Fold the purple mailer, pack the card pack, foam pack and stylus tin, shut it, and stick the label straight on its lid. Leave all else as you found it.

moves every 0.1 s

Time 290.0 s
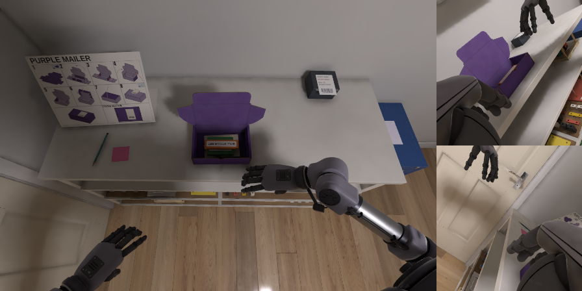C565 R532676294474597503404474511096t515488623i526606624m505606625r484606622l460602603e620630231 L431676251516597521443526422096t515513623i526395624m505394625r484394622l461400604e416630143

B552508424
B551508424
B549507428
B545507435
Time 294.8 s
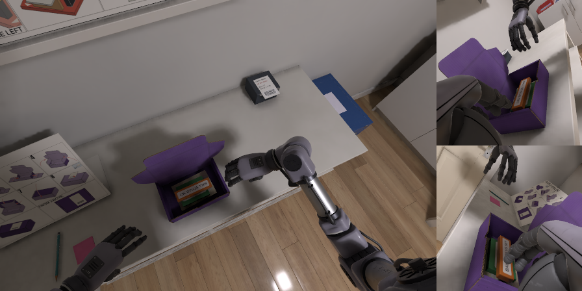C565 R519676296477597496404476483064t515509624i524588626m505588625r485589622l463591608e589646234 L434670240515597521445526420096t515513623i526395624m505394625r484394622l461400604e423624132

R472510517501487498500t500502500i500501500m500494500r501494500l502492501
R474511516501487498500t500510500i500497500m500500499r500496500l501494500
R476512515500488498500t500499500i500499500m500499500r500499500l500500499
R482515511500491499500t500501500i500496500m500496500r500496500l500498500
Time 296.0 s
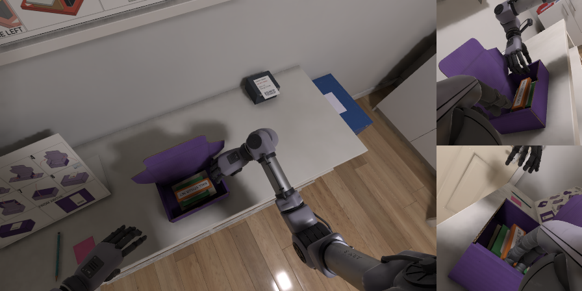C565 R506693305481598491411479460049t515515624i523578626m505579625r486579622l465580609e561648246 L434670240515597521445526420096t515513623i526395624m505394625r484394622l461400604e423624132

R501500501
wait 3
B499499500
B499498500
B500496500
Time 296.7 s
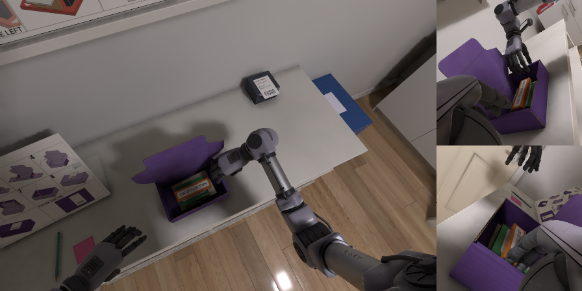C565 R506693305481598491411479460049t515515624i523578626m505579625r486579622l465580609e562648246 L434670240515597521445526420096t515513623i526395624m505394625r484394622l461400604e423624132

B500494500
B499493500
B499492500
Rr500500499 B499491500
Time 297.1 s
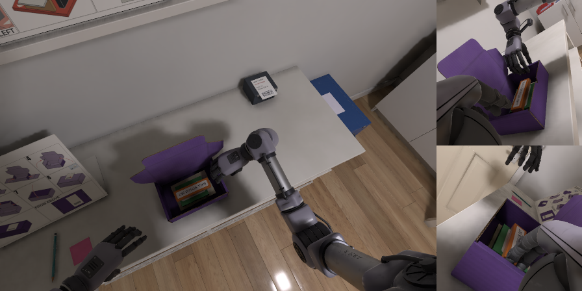C565 R507697308481598491411479460049t515515624i523578626m505579625r486579622l465580609e563652250 L435674244515597521445526421096t515513623i526395624m505394625r484394622l461400604e424628136

B499491500
B499490500
B499490500
B498490500
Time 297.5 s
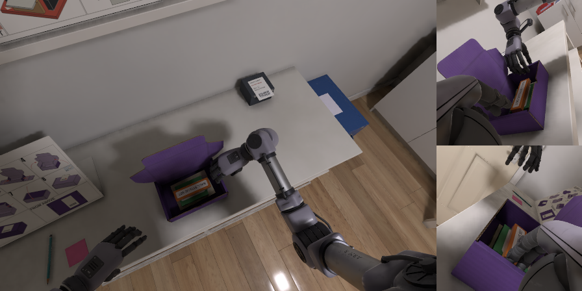C565 R508696309481598491411479460049t515515624i523579626m505579625r486580621l465580609e564652250 L436673245515597521445526421096t515513623i526395624m505394625r484394622l461400604e425627137

B498491500
B499491500
B499492500
Rr500499501 B499493500
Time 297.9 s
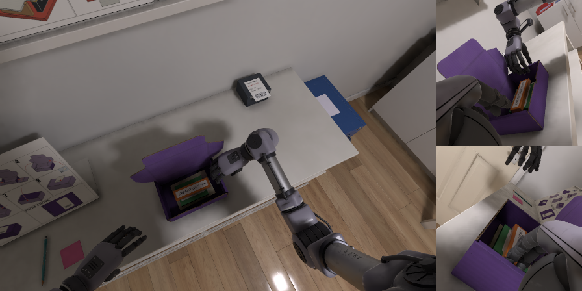C565 R506695308481598491411479460049t515515624i523579626m505579625r486580621l465580609e562651249 L435672243515597521445526420096t515513623i526395624m505394625r484394622l461400604e424626135

B500495500
B500496500
hold
hold
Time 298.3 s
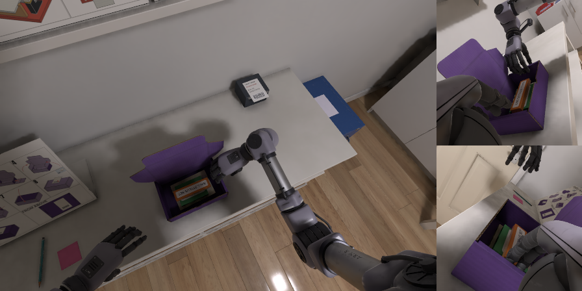C564 R508694311481598491411479459049t515515624i523579626m505579625r486579622l465580609e564650253 L437671245515597521446526420096t515513623i526395624m505394625r484394622l461400604e427625137

Rr500500499 B500499500
B500497500
B499495500
B499494500
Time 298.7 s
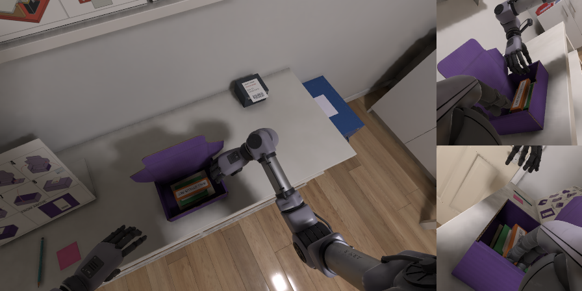C564 R508694311481598491411479459049t515515624i523579626m505579625r486580621l465580609e565650253 L437671245515597521446526420096t515513623i526395624m505394625r484394622l461400604e428625137

B499493500
B499492500
B499491500
R501500500 B499490500
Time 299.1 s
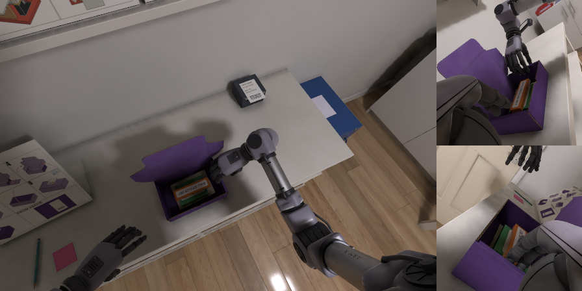C565 R506696309481598491410479461049t515515624i523579626m505579625r486580621l465580609e562651251 L434673245515597521445526421096t515513623i526395624m505394625r484394622l461400604e422627137

B499490500
B499490500
B499490500
B499491500
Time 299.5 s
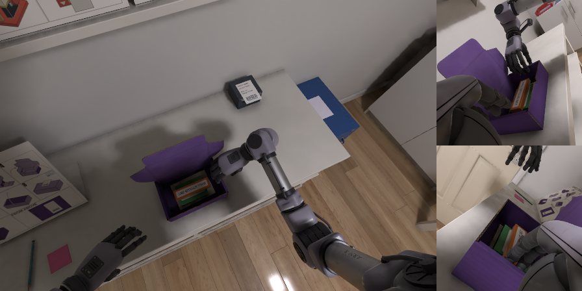C565 R507696309481598491411479460049t515515624i523579626m505579625r486580621l465580609e563652250 L436673244515597521445526421096t515513623i526395624m505394625r484394622l461400604e424627136

B499492500
B499493500
B499493500
B499495500
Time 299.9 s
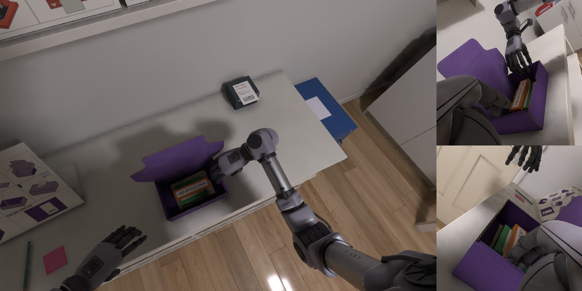C566 R507696306481598491411479460049t515515624i523579626m505579625r486580621l465580609e563651248 L436673242515597521445526421096t515513623i526395624m505394625r484394622l461400604e424627134

B499497500
hold
B500499500
B500498500
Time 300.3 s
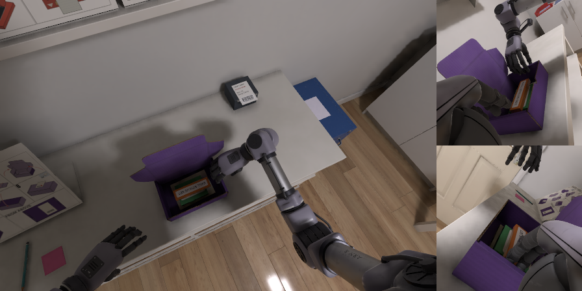C566 R507696306481598491411479460049t515515624i523579626m505579625r486580621l465580609e563651248 L435673242515597521445526421096t515513623i526395624m505394625r484394622l461400604e424627134

B500497500
B499495500
B499494500
B499492500
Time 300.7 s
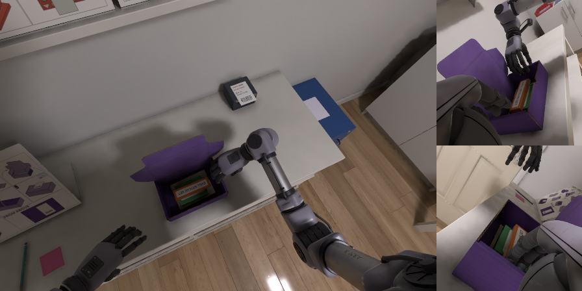C566 R504695311481598491411479460049t515515624i523579626m505579625r486580621l465580609e560651253 L433672245515597521446526420096t515513623i526395624m505394625r484394622l461400604e422626137

B499491500
B499491500
B499491500
B499490500
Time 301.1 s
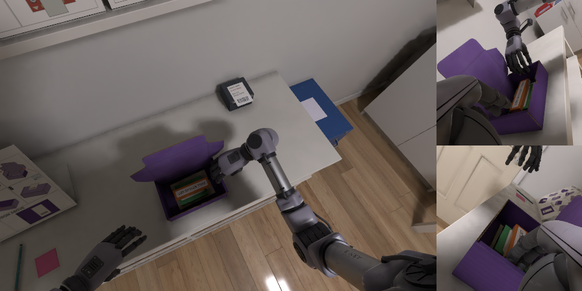C565 R505695308481598491411479461049t515515624i523579626m505579625r486580621l465580609e561651249 L433672243515597521445526421096t515513623i526395624m505394625r484394622l461400604e422626136

B499490500
B499490500
B499491500
B499492500
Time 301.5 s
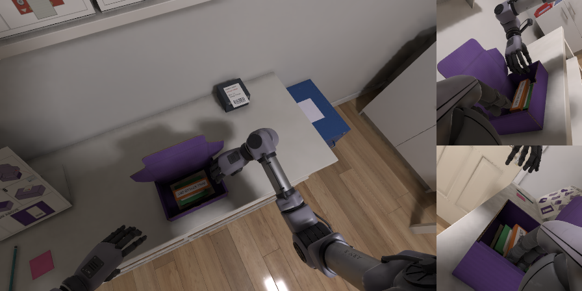C565 R504694304481598491411479461049t515515624i523579626m505579625r486580621l465580609e559650245 L432671240515597521445526421096t515513623i526395624m505394625r484394622l461400604e420625132

B499492500
B499493500
B499495500
B499497500
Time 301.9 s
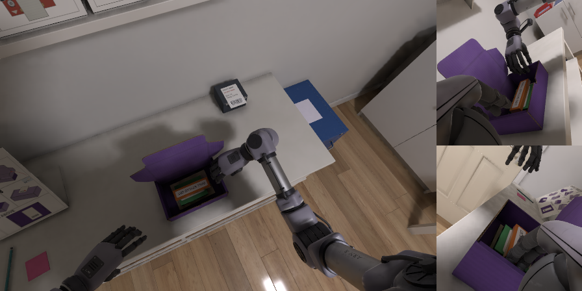C565 R506697308481598491411479460049t515515624i523579626m505579625r486580621l465580609e561652249 L434674243515597521445526421096t515513623i526395624m505394625r484394622l461400604e422628135

hold
hold
hold
B500499500
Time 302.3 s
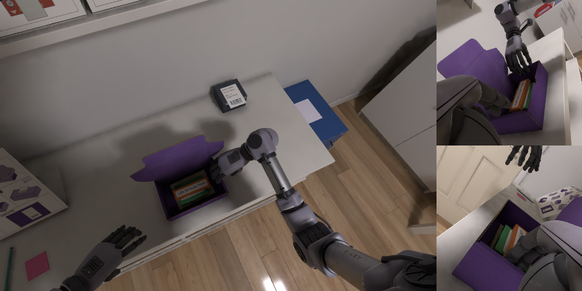C565 R505697308481598491411479460049t515515624i523579626m505579625r486580621l465580609e561652249 L434674243515597521445526421096t515513623i526395624m505394625r484394622l461400604e422628135

hold
hold
hold
Lt513507497i500498499m500508500r500504500l499495497
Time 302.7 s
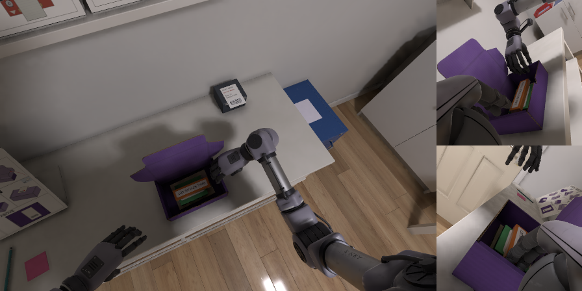C565 R505697308481598491411479460049t515515624i523579626m505579625r486580621l465580609e561652249 L434674243515597521445526421096t515513623i526395624m505394625r484394622l461400604e422628135

Lt512516493i500503501m500512501r501512502l499496498
Lt511518491i500504501m500512501r501512502l499496498
Lt512513492m500512500r501512502l499496498
Lt512507494m500512500r501510501l499496498
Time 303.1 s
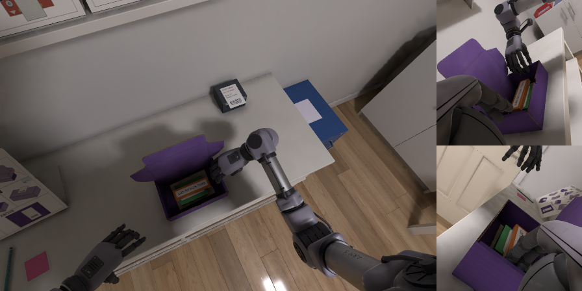C565 R505697308481598491411479460049t515515624i523579626m505579625r486580621l465580609e561652249 L434674243515597521445526421096t531529615i525402627m505408626r485407624l460396602e422628135

Lt513504495i500496499m500511500r501508500l499496497
Lt513502495m500507500r500505499l499496497
Lt513501496i500496499r500504499
Lt513500496i500501500r500503499
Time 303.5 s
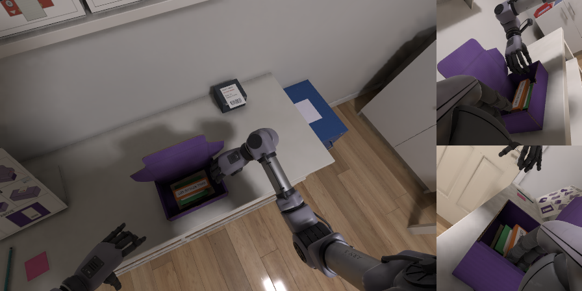C565 R505697308481598491411479460049t515515624i523579626m505579625r486580621l465580609e561652249 L434674243515597521445526421096t549532609i526398626m505419626r486416623l459393600e422628135

Lt512499496i500501501r500504499l499497497
Lt512502493i500502501r500503499l499497497
Lt511502493i500503501
R499499500 L501500501t511500493i500501500
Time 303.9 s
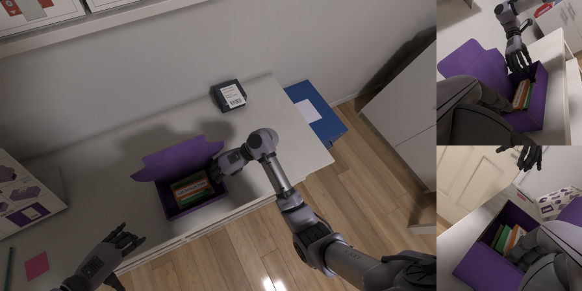C565 R505697308481598491411479460049t515515624i523579626m505579625r486580621l465580609e561652249 L434674243515597521445526421096t565530604i525401626m505419625r486419622l459392599e422628135

R497493500500501500500 L506502505501501498500t511499493
R494485500500502500500 L512503511501502497500t511499493i500497499
R497476501499503500500 L517504516501503496500t511498493
R501472502496504500500 L520505519502504495500t511498493
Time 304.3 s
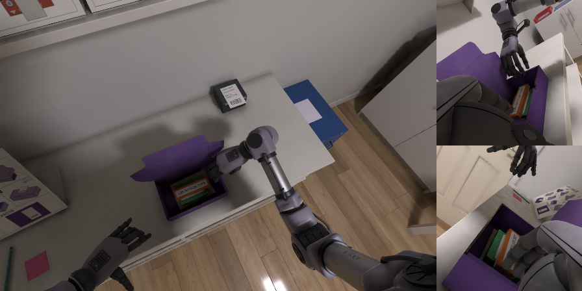C565 R504691308480598491410479463049t515515624i523579626m505579625r486580621l465580609e560653249 L438675247519596522444529422096t579528596i525402627m505419625r486420622l459392599e432637141

R504480505491507500500 L522505520503505494500t510498492i500495499
R504490508487510500500 L522505521502505494500t510499491
R505495509486511501500 L521505520502505494500t509501489i500498500
R506496509486511501500 L522505521502504494500t509500489i500503501
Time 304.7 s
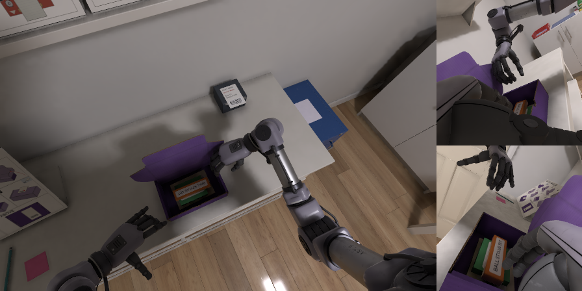C565 R505684310478595478406474479049t515515624i523579626m505579625r486580621l465580609e566651254 L448677256530592524442537428095t593519589i526398626m505419625r486420622l459392599e447648154

R507497509486511501500 L522506520502504494500t508502488i500503501
R507497509486511501500 L522505520502504494500t508500488i500499500
R506496508485512501500 L522505520502505494500t507500488
R506496508485512501500 L522506521502505494500t507500487
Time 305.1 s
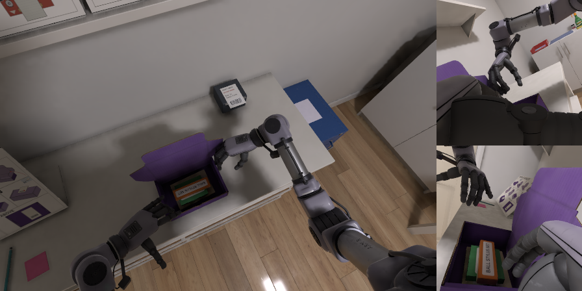C565 R508683313472588462404471502049t515515624i523579626m505579625r486579621l465580609e573649259 L459680265540589524441545433092t604517575i525400626m505419625r486420622l459392599e459653168

R506497509486511500500 L521506521502504494500t506498488
R506497509487511500500 L521505520502504494500t506496489l499497497
R506497508486511501500 L520506520502504495500t506495489
R507497507486511501500 L519508520502504495500t506495490
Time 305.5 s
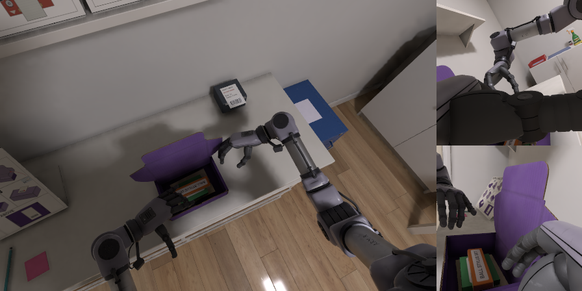C565 R510681316465580451406472521049t515515624i523579626m505579625r486579621l465579609e578647262 L467682273548584524441551438089t611514561i525400626m505419625r486420622l459392599e467654180

R507496508486512500500r500500501 L513513518502503496500t505495489
R506497508485512500500 L506517516501502497500t505495489
R506498507486511501500 L500519513t504496488
R506497507486511501500 L497519512t503496490
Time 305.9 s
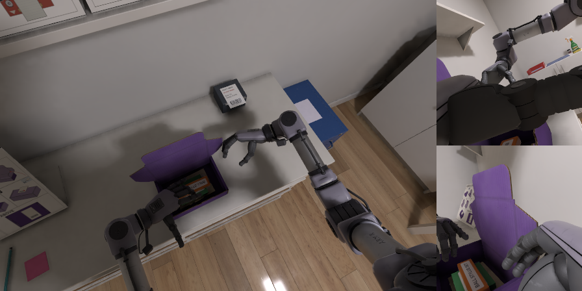C565 R513679320454566440413480545049t515515624i523579626m505579625r486579622l465579609e583645263 L472689282554581523441556442078t619502548i525400626m505419625r486420622l459392599e467654188

R507497507486512501500 L496520510t501501492
R507497507486512501500 L495520510
R507497507486511500500 L496517508
R505497509486511500500 L497513506
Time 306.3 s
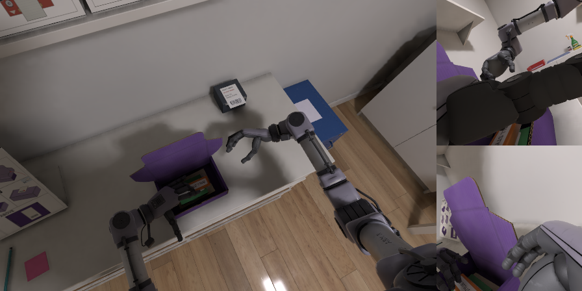C565 R515677322444554437422489561049t515515624i523579626m505579625r486579622l465579609e588644263 L470697285554581523441556441078t621502541i525400626m505419625r486420622l459392599e464654193

R499497517488510501500 L498509503
R491498527490508501500 L499506501
R480498537494504500500 L499505501
R473499541 L500505500
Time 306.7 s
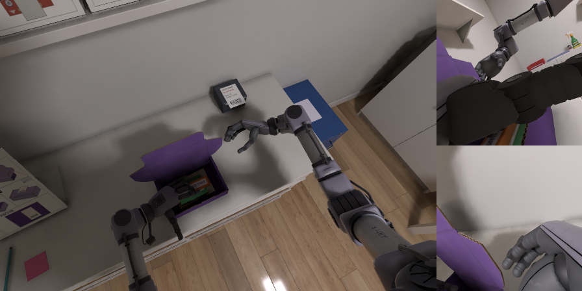C565 R511676334435542437431501572049t515515624i523579626m505579625r486579622l465579609e581642271 L470701287554581524441556441078t621502541i525400626m505419625r486420622l459392599e463654195

R469499532 L499505500l499497497
R467500519 L500506499m500501500
R468501504 L500507499m500503500r500501499
R472500494 L500508499m500505500r500502499
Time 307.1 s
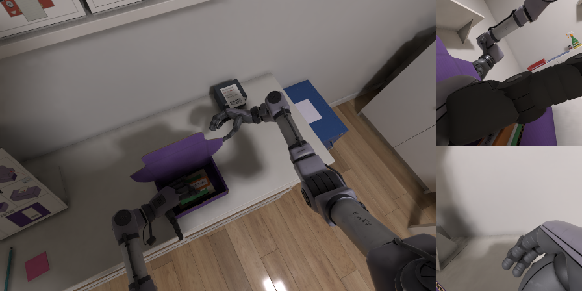C565 R497675343435541436430501572049t515515624i523579626m505579625r486579622l465579609e566639280 L470702287554581525441557442079t621502541i525400626m505417625r486418622l459391599e462654195

R484500493 L501508499m500507500r500504499
Lm500505500r501507500
Lr501509500
Lr501508501
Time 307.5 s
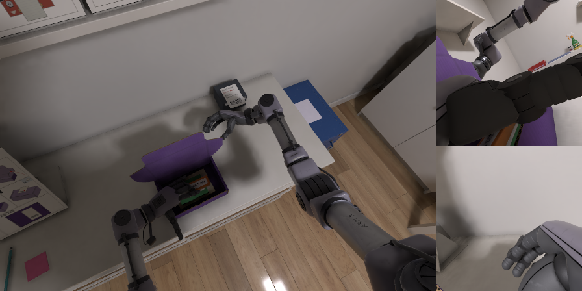C565 R493675342435542437431501572049t515515624i523579626m505579625r486579622l465579609e563640278 L470702287554580526442558443079t621502541i525400626m505417625r486418621l459391599e462654195

hold
L501507498r501506500
hold
R501500499
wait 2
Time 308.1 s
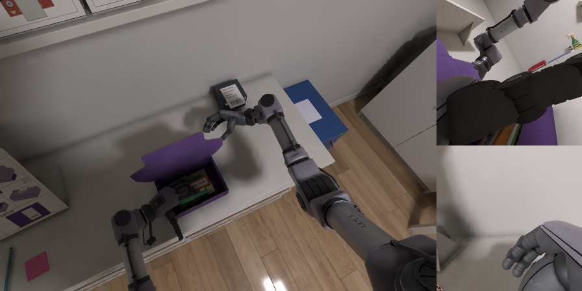C565 R493675341435542437431501572049t515515624i523579626m505579625r486579622l465579609e563640278 L470702287554580526442558443079t621502541i525400626m505417625r486418622l459391599e462654195

Lr500505500l499497497
hold
R503500496501501501500 Lm500505500
R509500489503501501500
R512500482506500502500
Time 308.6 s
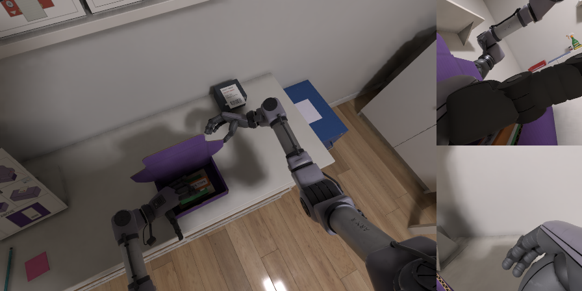C565 R495675339434543438431499572049t515515624i523579626m505579625r486579622l465579609e566642275 L470702287554580526442558443079t621502541i525400626m505417625r486418622l459391598e462654195

R511498480509500504500
R508498479509500505500
R505500478505499503500
R500501479t500497501
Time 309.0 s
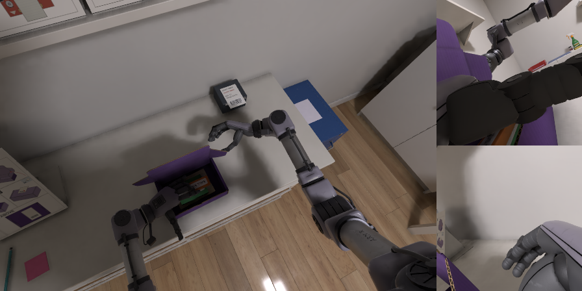C565 R498675330432547443431487571046t514518624i523579626m505579625r486579622l465579609e574646265 L470702287554580526442558443079t621502541i525400626m505417625r486418621l459391598e462654195

R495502480497498499500t501495501
R490502482494496498500
R484501486492493496500t502495501
R480500490492492496500t502495500
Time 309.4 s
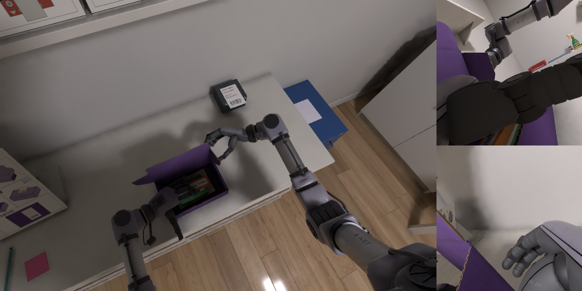C565 R493675323439544434425496566050t514514625i523579626m505579625r486579622l465579609e570648263 L470702287554580526442558443079t621502541i525400626m505417625r486418621l459391598e462654195

R479500493494492497500t502496500
R483500494496493498500t502498500 Ll499497497
Rt502500500
Rt502501500
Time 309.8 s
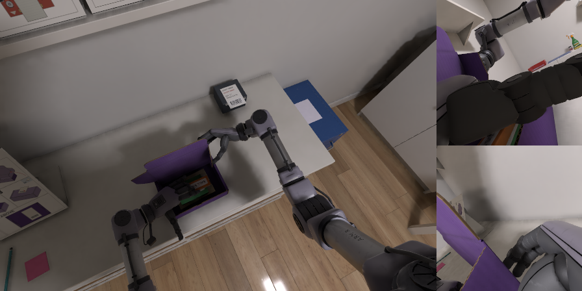C565 R488675321445542427420501560053t515511625i523579626m505579625r486579622l465579609e562647266 L470702287554580526442558443079t621502541i525400626m505417625r486418621l459391598e462654195

Rt502502500 L501507498
Rt501502500
R498500499500500500500t500500499i500496500m500497500r500496499l501496500
R493500499500498500500t499500500i499494500m500495500r500495499l501495500
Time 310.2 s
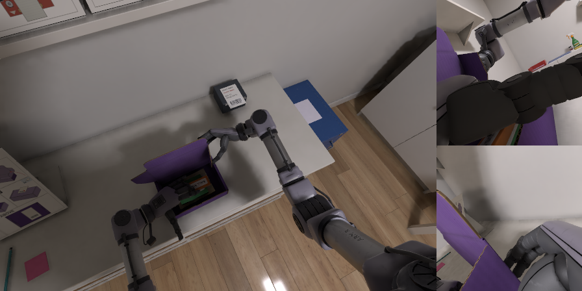C565 R487675321446542427420501560051t515512624i523577626m505577625r487577622l466577609e561647266 L470702287554580526442558443079t621502541i525400626m505417625r486418621l459390598e462654195

R490501499500496500500m500495500r500495500l501495500
R489501499500496500500i499494499m500495500r500496500l501495500
R490501499500496500500i499494500m500495500r500495500l501495500
R492500500500497500500t500502500i499495500m500495500r500495500l501495500
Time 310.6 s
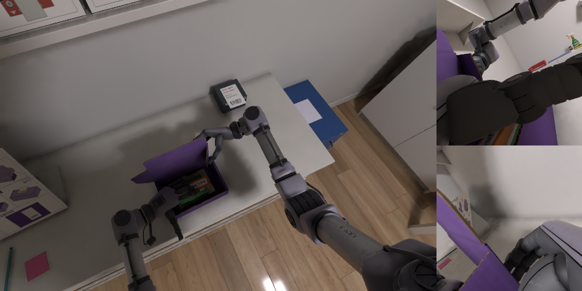C565 R483675321450542424416501555046t515509624i522569625m505570625r487571621l467571609e556645269 L470702287554580526442558443079t621502541i525400626m505416625r486418622l459390598e462654195

R495500500i500495500m500495500r500495500l501495500
R497500500i499494500m500495500r500495500l501495500
R499501499500502500500i500497500m500495500r500495500l501495500 Ll499497497
R499501499500504500500i500501500m500495500r500495500l501495500
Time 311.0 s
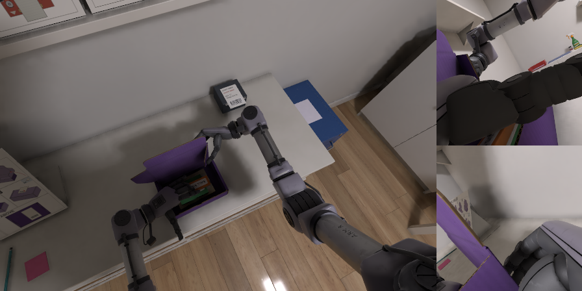C565 R482675321450542424417501556041t514509624i522565626m505564625r488565622l468564609e555645270 L470702287554580526442558443079t621502541i525400626m505416625r486418622l459390598e462654195

R500501499500505500500m500495500r500495500l501495500
R500500499500506500500m500495500r500495500l501495500
R500500499500508500500m500495500r500495500l501495500
R500501499500508500500t501510499i500496499m500499499l500498500
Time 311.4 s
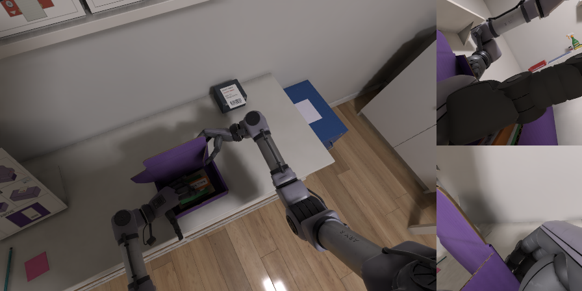C565 R482675321442542430423501564039t514510624i522567626m505560626r488559622l470558609e557647265 L470702287554580526442558443079t621502541i525400626m505416625r486418622l459390598e462654195

R501501498500508500500t502524497i499489497m500497498 Lm500506500
R500500498500509500500t503535493i499484495m500493496
R500500499500509500500t503532492i499485495m500489495
R501500499500508500500t502524492i499482494m500485494r500499500
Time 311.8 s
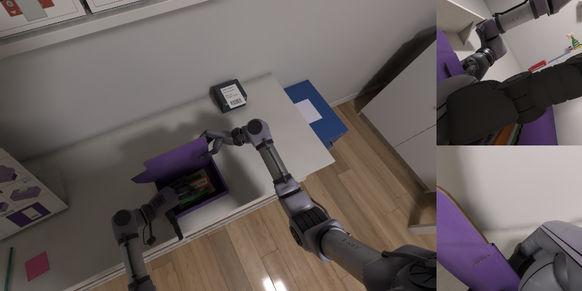C565 R481675321434542438432501573005t516536621i521556623m505555623r488558622l470559609e559650259 L470702287554580526442558443079t621502541i525400626m505416625r486417622l459390598e462654195

R502500499500508500500i499484495m500486496r500496500l501496500
R502500500500508500500t501516494i499484494m500485495r501492500l502493500
R502501499500508500500t502520493i499483494m500484494r501491500l502491500 Ll499497497
R501501499500507500500i499483493m500484493
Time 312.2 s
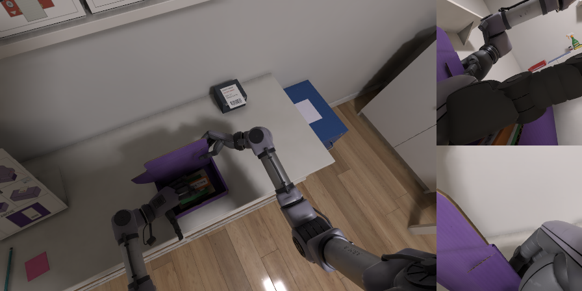C565 R481675322427542447441500581003t515533622i521551624m505551625r489551623l471551610e561652253 L470702287554580526442558443079t621502541i525400626m505416625r486417622l458390598e462654195

R501501498499507500500t503524491i499482493m500483492r500494497
R501501498499506500500t503526490i499482492m500482491r501493497
R501501498500504500500
Rt504528489i499484493r500495497l500497499
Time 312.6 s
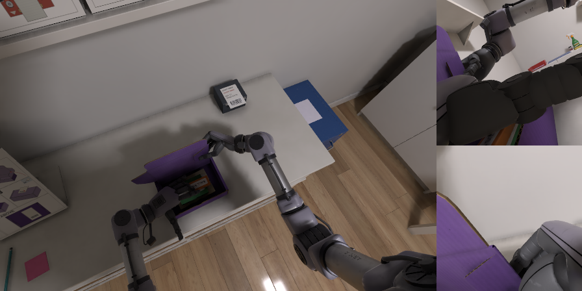C565 R481675322423542452447500585003t514531623i521548624m505549626r489550622l471549610e561653248 L470702287554580526442558443079t621502541i525400626m505416625r486418622l458390598e462654195

hold
hold
hold
R500502498499499499500t502515496i499492497m500492496r500498499l500499500
R500502498499498499500t500501500i500501500m500499500r500500501l500501500
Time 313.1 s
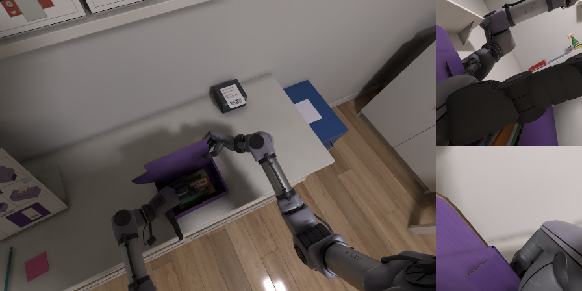C565 R481675322423542452447500585004t514530623i521549625m505549626r489550621l472549609e561653248 L470702287554580526442558443079t621502541i525400626m505417625r486418622l458390597e462654195

R500502498499497499500t500499500m500501500r500501500
R499502498499496500500r500501500l500502500 Ll499497497
R499502499500496500500t500500499i500501499m500501499r500501499
R500501499500496500500i500501500r500502500l500502500
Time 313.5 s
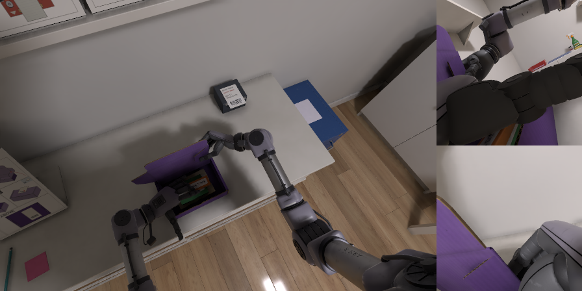C565 R481675322426542447442500582009t514528623i521551625m505551626r489551621l471550609e561652251 L470702287554580526442558443079t621502541i525400626m505416625r486418622l458390597e462654195

R500501499500496500500t500497500i501505500m500505500r500505500l499504500
R500500500500496500500t501494500i501514500m500511499r499511500l498510500
R500500500500497500500t501490501i502517500m500517499r499515500l497513500
R500500500500497500500t501488501i502522499m500516499r499510500l497515500
